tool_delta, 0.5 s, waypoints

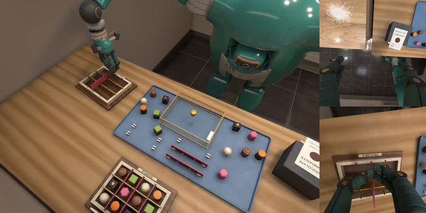R -212 548 615, 11 99 -10, 78 -14 -61, 0, tips 0 -7 145, 12 7 146, -12 7 146. L 602 319 189, 0 100 0, -85 0 52, 126, tips 0 75 145, 12 -74 147, -12 -74 147. Base. Camera 614, -1 80 60, 100 1 0

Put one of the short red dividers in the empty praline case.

R500501502500498500500t500516491i500487494m500487494 L500500500 B500500500
